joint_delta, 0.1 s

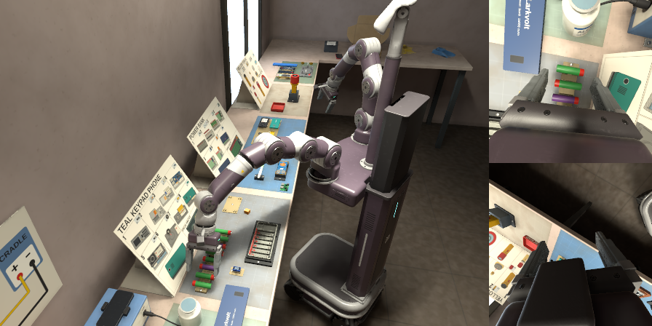R joints 29 -1 25 115 1 17 87, 401 -374 946, 36 -19 -91, -82 41 -40, 94. L joints 79 60 -2 60 -23 45 -126, 116 807 870, -21 36 -91, 87 49 -1, 82. Torso joints 617. Base. Camera -509 1263 1795, 57 -60 -56, -74 -67 -2

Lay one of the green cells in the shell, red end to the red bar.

R500500500500498500501500 L499517495479501510498500 B500500500
